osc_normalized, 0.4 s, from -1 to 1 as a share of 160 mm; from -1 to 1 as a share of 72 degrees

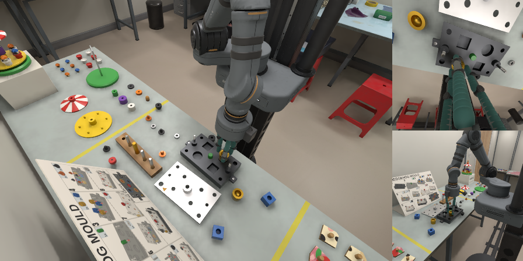R 333 128 66, 0 0 -100, 86 -51 0, 34. Base. Camera 694 293 657, -48 -41 -78, -67 74 3

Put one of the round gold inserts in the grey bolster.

[0.000, 0.001, -0.048, 0.000, 0.000, 0.000, 0.60, 0.000, 0.000, 0.000]
